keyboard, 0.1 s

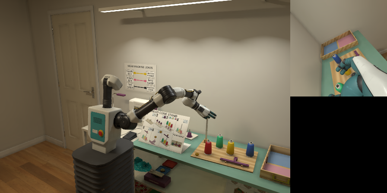R 500 596 1679, 65 52 56, 50 26 -82, 58, tips 15 10 124, 24 84 125, 6 83 125, -10 40 66, -21 39 60. Base. Camera 912, 0 26 97, 100 2 0

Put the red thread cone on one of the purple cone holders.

B 0 1 -0.8
